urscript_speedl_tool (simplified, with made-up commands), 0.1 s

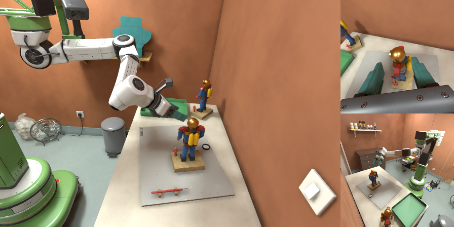R 58 378 607, 74 57 35, 44 -1 -90, 58. Base. Camera 699, 3 53 85, 100 -6 0

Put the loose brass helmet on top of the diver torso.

halt
